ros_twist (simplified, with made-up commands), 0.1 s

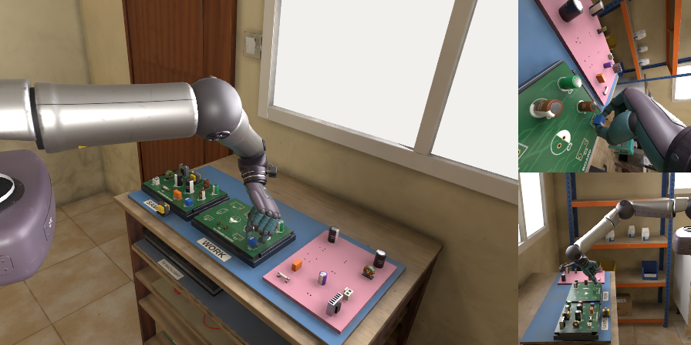R 557 93 865, -47 -17 -86, 35 -94 0, 7, tips 15 31 124, 16 60 125, 7 45 63, -10 43 56, -22 41 51. Camera 215 -527 1407, 43 78 -45, 89 -46 6

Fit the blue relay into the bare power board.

twist: {linear: {x: 0.006, y: 0.005, z: -0.019}, angular: {x: 0.00, y: 0.00, z: 0.00}}
gripper: {position: 0.000}
thumb: {thumb_x: 0.000, thumb_y: 0.000, thumb_z: 0.000}
index: {index_x: 0.000, index_y: 0.000, index_z: 0.000}
middle: {middle_x: 0.000, middle_y: 0.000, middle_z: 0.000}
ring: {ring_x: 0.000, ring_y: 0.000, ring_z: 0.000}
little: {little_x: 0.000, little_y: 0.000, little_z: 0.000}
